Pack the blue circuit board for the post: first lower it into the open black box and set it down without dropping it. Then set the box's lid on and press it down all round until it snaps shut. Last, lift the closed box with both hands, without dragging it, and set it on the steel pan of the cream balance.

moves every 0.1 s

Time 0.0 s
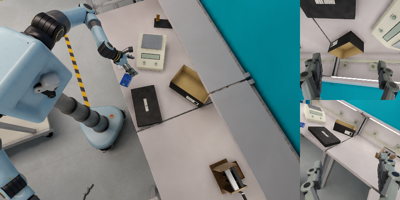C572 R431746200569521569570457443104e338711215 L474733382560580501487509599104e401695451

L500500500500500500460
L499502501499497501460
L498505501497493501460
L496510502494487503460
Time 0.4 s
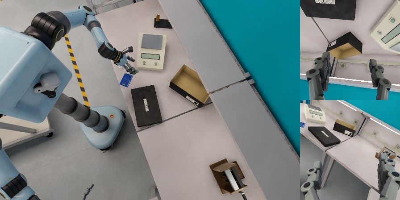C572 R431746200569521569570457443104e338711215 L473734383559581502483511598078e400697450

L494516504491479504460
L493521505489473505464
L492524505488471506500
L491524505489470506500
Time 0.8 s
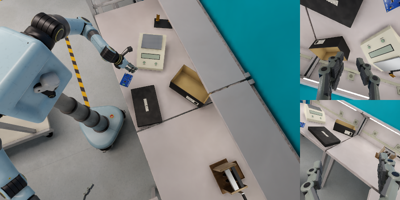C572 R431746200569521569570457443104e338711215 L471743384550586509446523581028e393709440

L491525505490469506500
L490526504491469506500
L490527503493469506500
L490528504494468506500
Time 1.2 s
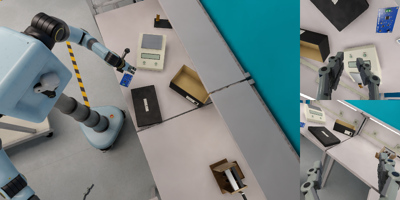C572 R431746200569521569570457443104e338711215 L467753386537591518416525548028e388719428

L490529504495468506500
L490530504495468506500
L489530504496468506500
L488531504498468506500
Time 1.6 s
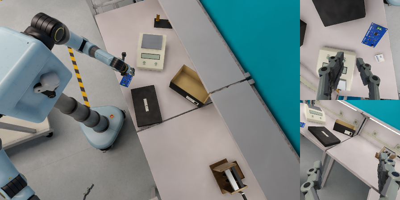C572 R431746200569521569570457443104e338711215 L463764387521595524402519510028e387724418

L488532503499468506500
L488534503499468506500
L488535503499468506500
L486536502499468506500
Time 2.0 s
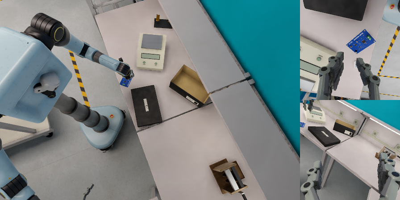C572 R431746200569521569570457443104e338711215 L458780389498596528409510461028e389727411

L486536500499468506500
L485536499500468507500
L485536497500468507500
L485534496500468507500
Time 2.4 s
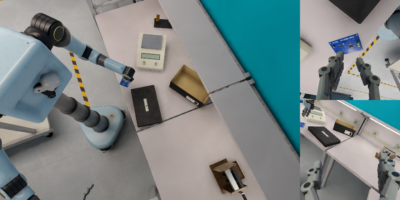C572 R431746200569521569570457443104e338711215 L452795388477595523434502425028e393728407

L486531496501469506500
L488525497501475506500
L492518497501482504500
L496509498501490502500
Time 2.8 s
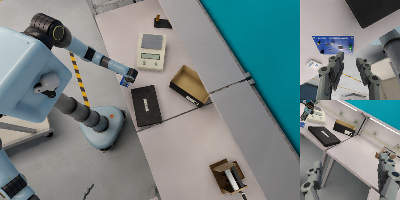C572 R431746200569521569570457443104e338711215 L448804387464592515461500408028e397729404

L498503499
L499500500500499500500
hold
hold
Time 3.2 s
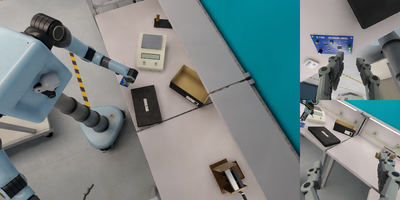C572 R431746200569521569570457443104e338711215 L448804386464592515463500407028e397729404

L496506502
L491513504
L486521505
L485524506
